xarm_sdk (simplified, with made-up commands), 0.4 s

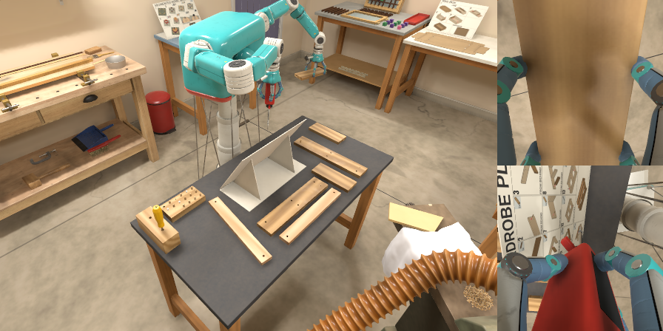R 304 -129 378, -1 1 -100, -58 82 2, 36, tips 0 -23 122, 24 0 122, 0 25 122, -25 0 122. L 256 699 162, 0 0 -100, -98 -21 0, 108, tips 0 60 124, 61 0 124, 0 -61 124, -60 0 124. Base. Camera 803 -1262 1033, -36 67 -65, 88 47 1
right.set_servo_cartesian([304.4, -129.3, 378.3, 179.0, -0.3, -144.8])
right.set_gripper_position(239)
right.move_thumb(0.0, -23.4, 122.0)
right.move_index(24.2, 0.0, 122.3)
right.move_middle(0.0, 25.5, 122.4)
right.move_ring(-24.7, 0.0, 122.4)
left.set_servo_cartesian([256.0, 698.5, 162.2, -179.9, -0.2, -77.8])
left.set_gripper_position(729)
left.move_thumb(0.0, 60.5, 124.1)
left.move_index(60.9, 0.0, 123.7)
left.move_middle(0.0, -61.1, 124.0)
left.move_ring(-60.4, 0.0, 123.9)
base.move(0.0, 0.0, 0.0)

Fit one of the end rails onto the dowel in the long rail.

right.set_servo_cartesian([302.8, -130.7, 378.8, 178.9, -0.3, -145.1])
right.set_gripper_position(141)
right.move_thumb(0.0, 6.6, 103.0)
right.move_index(-18.8, 3.0, 87.3)
right.move_middle(-2.0, -20.5, 83.4)
right.move_ring(20.3, 3.0, 82.4)
left.set_servo_cartesian([289.0, 695.4, 205.1, -172.6, 1.9, -99.2])
left.set_gripper_position(631)
left.move_thumb(0.0, 18.5, 118.8)
left.move_index(-1.2, 5.0, 107.7)
left.move_middle(3.0, -3.0, 112.0)
left.move_ring(1.5, 5.0, 107.8)
base.move(0.5, 0.0, -0.4)
